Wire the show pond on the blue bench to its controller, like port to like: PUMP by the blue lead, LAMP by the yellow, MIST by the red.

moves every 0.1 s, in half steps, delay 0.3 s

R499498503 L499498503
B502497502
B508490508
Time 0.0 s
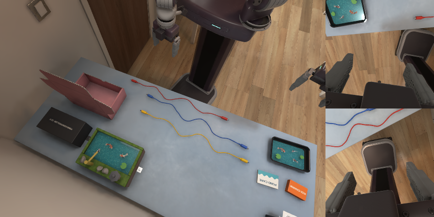C565 R506641389500600499423500564094e515525424 L630629322500600501423499564094e612523369

B517479517
B525469525
B532461531
B537455536
B541450540
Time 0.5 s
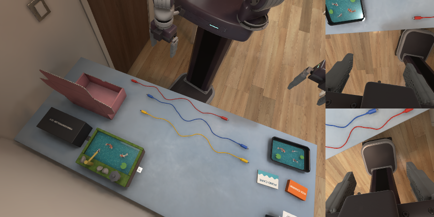C565 R502641387499600499421500562094e510525423 L628629325499600501421499561094e609522370

B542450541
B541451540
B538454538
B533459533
B527466527
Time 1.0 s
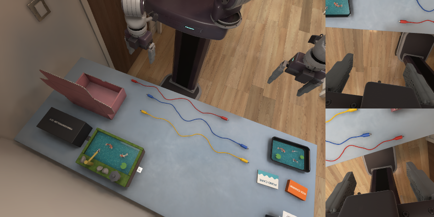C565 R478641377500600499414500550094e484525415 L611629332500600501413499550094e589523374

B520476519
B511487511
hold
R509498502
hold
